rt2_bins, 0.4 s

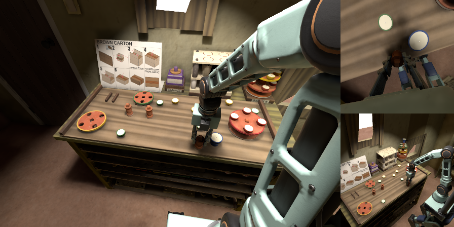R 390 68 65, 0 0 -100, -11 -99 0, 34. Base. Head 8 45. Camera 0 146 606, 70 10 -71, 14 -99 0

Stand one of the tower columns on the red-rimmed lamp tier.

0 129 126 156 128 128 131 211 128 128 128 128 128
